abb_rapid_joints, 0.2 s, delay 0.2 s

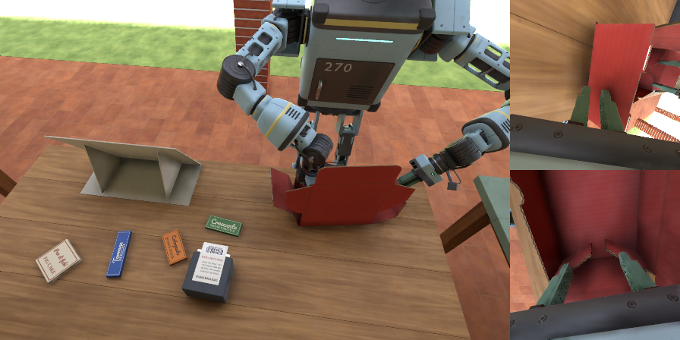R joints 105 26 -112 92 89 -69 -39, 480 -123 88, -1 -1 -100, 96 27 -1, 71. L joints 73 65 -85 114 94 -34 40, 418 188 88, 20 -67 -71, 2 -72 69, 16. Torso joints 482. Base. Camera 1016 -225 867, -61 -8 -79, -13 99 0
T_ROB_R: MoveAbsJ [105.4,25.9,-111.8,92.3,89.0,-68.6,-38.8], vmax, fine, tool0;
T_ROB_R: g_MoveTo 70.8;
T_ROB_L: MoveAbsJ [73.3,64.7,-85.3,113.7,94.4,-34.0,40.4], vmax, fine, tool0;
T_ROB_L: g_MoveTo 15.8;
Set_torso [482.5];
Set_base [0.0,0.0,0.0];

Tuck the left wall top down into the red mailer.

T_ROB_R: MoveAbsJ [104.6,27.7,-112.4,93.1,87.5,-66.9,-39.2], vmax, fine, tool0;
T_ROB_R: g_MoveTo 70.6;
T_ROB_L: MoveAbsJ [73.5,64.4,-85.2,113.6,94.1,-34.0,40.8], vmax, fine, tool0;
T_ROB_L: g_MoveTo 16.0;
Set_torso [481.6];
Set_base [-0.2,-0.1,0.0];
